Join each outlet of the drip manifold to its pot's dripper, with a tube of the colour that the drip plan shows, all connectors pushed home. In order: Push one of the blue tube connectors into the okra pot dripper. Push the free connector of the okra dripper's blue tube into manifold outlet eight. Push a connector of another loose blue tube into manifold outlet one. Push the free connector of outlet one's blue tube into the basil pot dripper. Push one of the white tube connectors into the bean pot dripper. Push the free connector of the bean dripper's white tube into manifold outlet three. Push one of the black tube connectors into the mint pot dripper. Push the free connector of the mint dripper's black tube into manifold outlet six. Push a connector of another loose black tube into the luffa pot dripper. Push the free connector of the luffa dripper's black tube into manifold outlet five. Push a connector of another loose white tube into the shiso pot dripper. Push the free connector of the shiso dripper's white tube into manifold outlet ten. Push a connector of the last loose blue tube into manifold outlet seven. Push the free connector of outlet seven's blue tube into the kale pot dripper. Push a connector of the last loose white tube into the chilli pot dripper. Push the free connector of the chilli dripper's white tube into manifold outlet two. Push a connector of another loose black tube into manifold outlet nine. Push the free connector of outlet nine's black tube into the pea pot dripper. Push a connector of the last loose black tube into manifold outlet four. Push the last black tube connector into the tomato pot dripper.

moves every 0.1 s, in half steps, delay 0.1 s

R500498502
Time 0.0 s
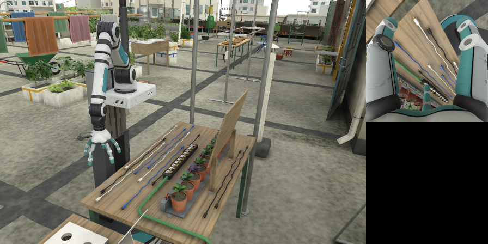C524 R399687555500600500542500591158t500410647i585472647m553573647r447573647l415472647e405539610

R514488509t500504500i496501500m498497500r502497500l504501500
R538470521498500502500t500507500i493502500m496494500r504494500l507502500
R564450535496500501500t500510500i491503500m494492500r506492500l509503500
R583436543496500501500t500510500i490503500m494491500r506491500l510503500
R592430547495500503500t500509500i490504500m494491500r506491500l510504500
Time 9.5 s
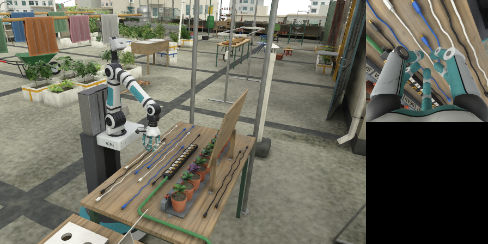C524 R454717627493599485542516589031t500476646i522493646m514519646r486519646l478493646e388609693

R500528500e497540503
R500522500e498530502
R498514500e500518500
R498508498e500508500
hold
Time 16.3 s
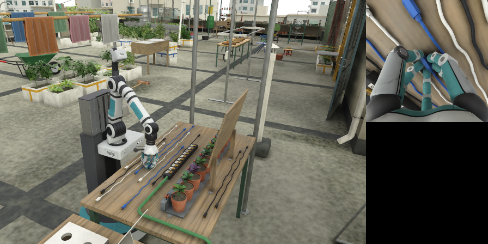C524 R451744620493599485542516589026t500475647i513496647m511515646r488516646l485495647e393629688

R500500502486500507500
R499496504477500511500
R501496504475500513500
R502496502479500510500r502499499
R500498500489500504500
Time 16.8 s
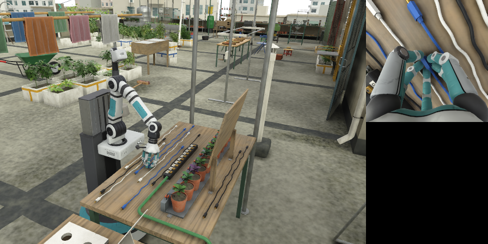C524 R451744620485594470540534585025t500476646i513496647m511515646r488516645l485495647e392629690

Rl505502497
hold
hold
Rt500505498i491502495m495494496r505494497l509503495
Rt500518491i475507482m485480485r514480486l525508483
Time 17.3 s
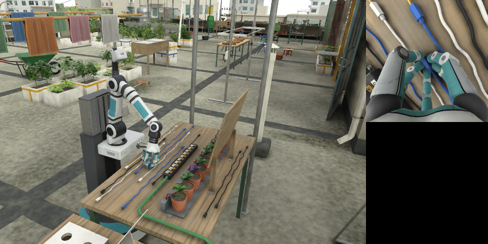C524 R451744620484593467540537584025t500476646i513496647m511515646r488516645l486496646e392629690

Rt500530479i461512462m476468466r523468467l540512463
Rt500536471i456514448m473463453r527463454l545514449
Rt500529476i457515449m473466455r527466456l544516449
R498496500m472468456r527467458
R498484500i458514451m472469457l543514451
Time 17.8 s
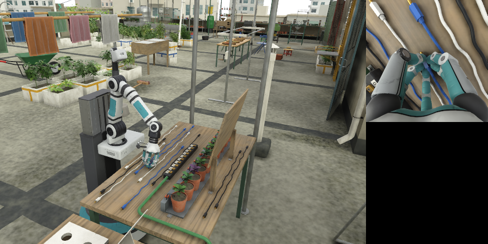C524 R451744620484593467540537584014t500483643i510496645m510509643r489511643l488496645e392629690

R500468500
R500450500m471470457r528468458
R498442500
R498460500
hold
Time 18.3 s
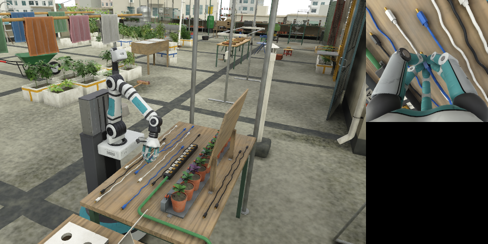C524 R451733620485593467540537584014t500483643i510496645m510509643r490511643l488497645e388628693

hold
Rt500528477m470470456
R500494500
R504472499503504495500
R511446498507510489500r529468457
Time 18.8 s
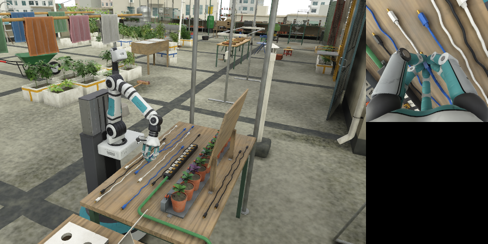C524 R452731620485593467540536584014t500483643i510496645m510509643r489511643l488497645e387628694

R519426498511522478500
R531418497516532467500
R544420495519536461500i457514450m469471455l544513450
R554428496519538461500
R564438496519538461500
